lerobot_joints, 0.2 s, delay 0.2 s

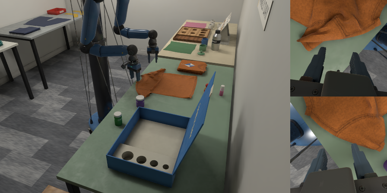R joints -13 -25 120 4 -92 -56, 279 -151 107, 3 9 -100, 94 -35 0, 51. L joints -6 -22 118 4 -93 -60, 302 176 107, 3 -8 -100, -91 -41 0, 51. Torso joints 801. Base. Camera 855 -1454 881, -30 78 -55, 94 35 -1
{"right_j1.pos": -13.3, "right_j2.pos": -25.4, "right_j3.pos": 119.9, "right_j4.pos": 4.5, "right_j5.pos": -91.5, "right_j6.pos": -56.0, "right_grip.pos": 54, "left_j1.pos": -5.6, "left_j2.pos": -22.4, "left_j3.pos": 118.0, "left_j4.pos": 4.5, "left_j5.pos": -93.2, "left_j6.pos": -59.6, "left_grip.pos": 54, "t1.pos": 801.0, "forward.pos": 0.0, "left.pos": 0.0, "turn_left.pos": 0.0}

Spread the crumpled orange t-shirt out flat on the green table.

{"right_j1.pos": -15.7, "right_j2.pos": -24.3, "right_j3.pos": 116.8, "right_j4.pos": 3.5, "right_j5.pos": -90.3, "right_j6.pos": -61.0, "right_grip.pos": 47, "left_j1.pos": -8.9, "left_j2.pos": -21.9, "left_j3.pos": 115.2, "left_j4.pos": 3.4, "left_j5.pos": -91.5, "left_j6.pos": -65.3, "left_grip.pos": 50, "t1.pos": 801.0, "forward.pos": 0.0, "left.pos": 0.0, "turn_left.pos": 0.0}
